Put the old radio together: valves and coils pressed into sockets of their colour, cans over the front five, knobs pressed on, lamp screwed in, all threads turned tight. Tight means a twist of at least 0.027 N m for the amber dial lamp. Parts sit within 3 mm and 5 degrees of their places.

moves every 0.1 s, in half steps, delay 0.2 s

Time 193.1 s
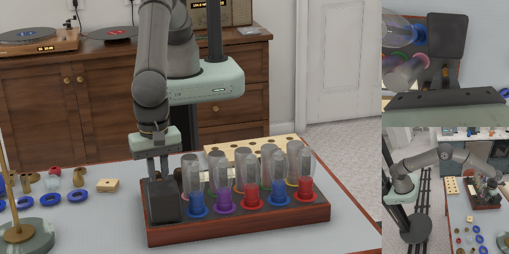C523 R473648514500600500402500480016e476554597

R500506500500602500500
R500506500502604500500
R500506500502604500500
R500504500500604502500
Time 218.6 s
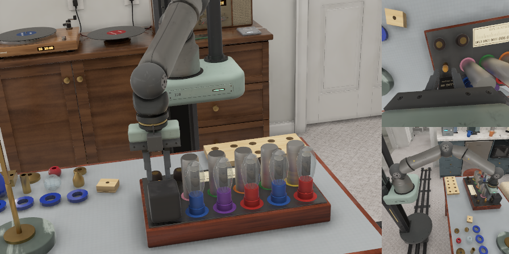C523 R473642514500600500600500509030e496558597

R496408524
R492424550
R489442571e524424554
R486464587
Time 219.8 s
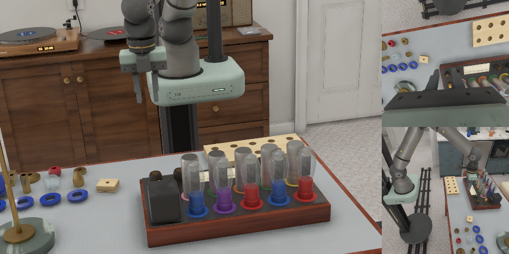C523 R466611559500600499600500509030e500516631

R492492558
R493496534
R497498518
hold
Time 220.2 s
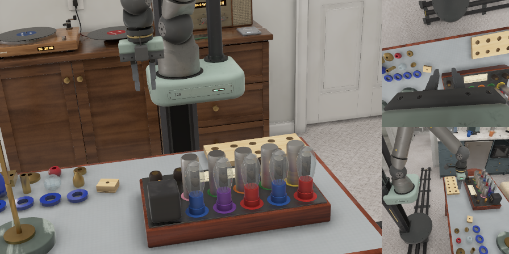C523 R463610574500600500600500509030e497508645

hold
R500500500
hold
hold
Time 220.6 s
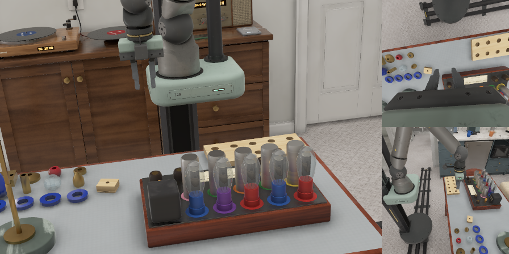C523 R463609575500600500600500509030e496507647

hold
hold
hold
hold
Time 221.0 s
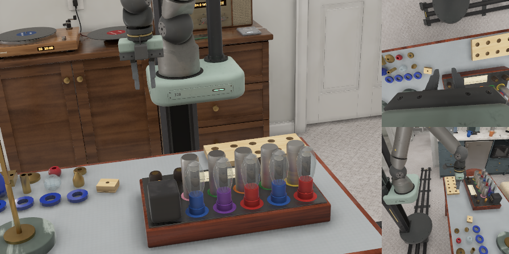C523 R463609576500600500600500509030e496507647

hold
hold
hold
hold
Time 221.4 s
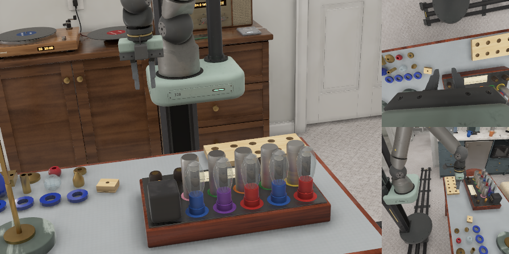C523 R463609576500600500600500509030e496507647

done
